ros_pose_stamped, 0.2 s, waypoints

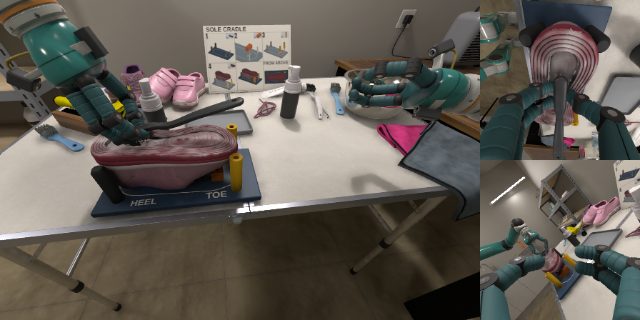R 501 -247 182, 38 93 4, 72 -27 -64, 37, tips 0 -28 130, 12 26 131, -12 26 131. L 466 134 130, -2 -35 -94, 100 3 -3, 10, tips 0 14 145, 12 -13 146, -12 -12 146. Base. Head -6 41. Camera 189 -9 294, 75 -8 -66, -10 -99 0
right_pose: {position: {x: 0.5014, y: -0.2470, z: 0.1824}, orientation: {x: -0.673, y: -0.168, z: -0.425, w: 0.582}}
right_gripper: {position: 0.0366}
right_thumb: {thumb_x: 0.0000, thumb_y: -0.0277, thumb_z: 0.1297}
right_index: {index_x: 0.0115, index_y: 0.0259, index_z: 0.1305}
right_middle: {middle_x: -0.0115, middle_y: 0.0262, middle_z: 0.1307}
left_pose: {position: {x: 0.4662, y: 0.1343, z: 0.1299}, orientation: {x: 0.681, y: 0.710, z: -0.136, w: 0.118}}
left_gripper: {position: 0.0099}
left_thumb: {thumb_x: 0.0000, thumb_y: 0.0145, thumb_z: 0.1447}
left_index: {index_x: 0.0115, index_y: -0.0127, index_z: 0.1464}
left_middle: {middle_x: -0.0115, middle_y: -0.0124, middle_z: 0.1459}
base: {forward: 0.0000, left: 0.0000, turn_left: 0.000}
head: {pan: -0.104, tilt: 0.721}

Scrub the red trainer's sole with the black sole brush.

right_pose: {position: {x: 0.5014, y: -0.2468, z: 0.1828}, orientation: {x: -0.673, y: -0.168, z: -0.425, w: 0.582}}
right_gripper: {position: 0.0369}
right_thumb: {thumb_x: 0.0000, thumb_y: -0.0279, thumb_z: 0.1294}
right_index: {index_x: 0.0115, index_y: 0.0260, index_z: 0.1304}
right_middle: {middle_x: -0.0115, middle_y: 0.0263, middle_z: 0.1306}
left_pose: {position: {x: 0.4601, y: 0.1429, z: 0.1289}, orientation: {x: 0.680, y: 0.710, z: -0.135, w: 0.120}}
left_gripper: {position: 0.0000}
left_thumb: {thumb_x: 0.0000, thumb_y: -0.0068, thumb_z: 0.1342}
left_index: {index_x: 0.0115, index_y: 0.0028, index_z: 0.1406}
left_middle: {middle_x: -0.0115, middle_y: 0.0042, middle_z: 0.1384}
base: {forward: 0.0001, left: 0.0000, turn_left: 0.000}
